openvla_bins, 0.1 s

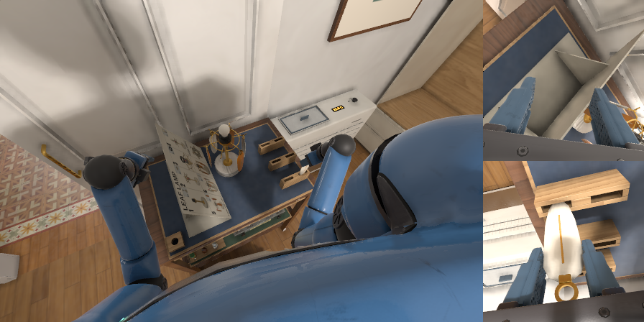R 284 0 835, -15 21 97, -91 35 -22, 43. L -322 25 647, -13 1 99, 43 -90 6, 64. Base. Camera 1757, 0 -54 -84

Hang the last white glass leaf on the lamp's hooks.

110 128 125 131 135 132 84 128 128 128 128 128 128 174 128 128 128
